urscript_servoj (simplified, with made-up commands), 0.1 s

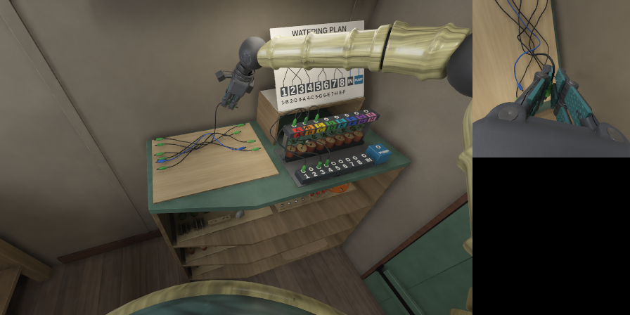R joints 112 15 69 86 107 49 -28, 841 186 1103, 27 40 -88, 95 3 31, 10. Torso joints 667. Base. Camera 131 16 1519, 70 14 -70, 20 -98 0
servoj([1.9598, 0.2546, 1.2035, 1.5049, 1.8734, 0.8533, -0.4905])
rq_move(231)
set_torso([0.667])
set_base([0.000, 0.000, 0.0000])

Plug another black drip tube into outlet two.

servoj([2.0343, 0.2853, 1.1926, 1.6060, 1.8082, 0.7576, -0.2655])
rq_move(255)
set_base([0.000, 0.000, -0.0003])
